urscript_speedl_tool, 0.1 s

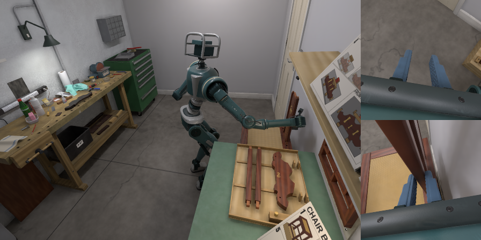R 714 873 1181, 23 62 75, 95 0 -30, 17. L 212 939 2011, 62 75 23, 20 14 -97, 33. Base. Camera 1713, -6 54 84, 99 10 0

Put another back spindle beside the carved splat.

speedl(in_tool([-0.003, 0.003, 0.008, 0.00, 0.00, 0.00]), a=5) # right
rq_move(255) # right
speedl(in_tool([0.000, 0.000, 0.000, 0.00, 0.00, 0.00]), a=5) # left
rq_move(178) # left
set_base([0.000, 0.000, 0.00])
